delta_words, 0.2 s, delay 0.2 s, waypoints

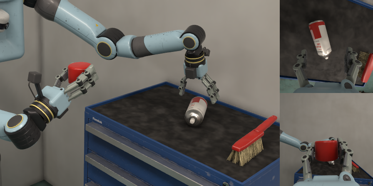R -127 383 1121, 55 -48 68, 76 -5 -65, 63. L 236 575 1446, 20 97 17, 84 -8 -54, 104. Camera 677, 2 37 93, 100 -6 0

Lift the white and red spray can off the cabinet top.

R right 0 tipaway 0 close 9 L left 8 down 2 away 3 tipnear 2 ccw 15 tipleft 2
